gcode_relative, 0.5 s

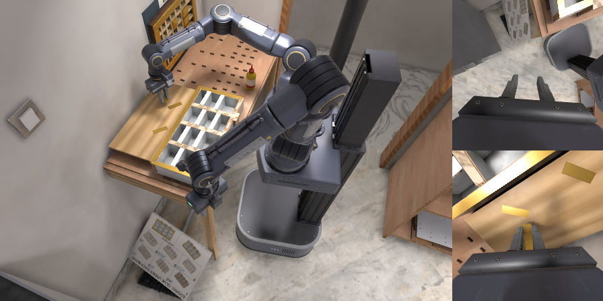R 604 -90 929, 0 0 -100, 57 82 0, 17. L 279 425 1051, 0 -1 -100, -58 -81 1, 40. Base. Camera 151 770 1879, 12 -55 -83, -98 -19 -2

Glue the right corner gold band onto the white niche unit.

T1 G91 G1 X-89.0 Y-2.3 Z13.0 A0.0 B-0.1 C-19.1 S12.1
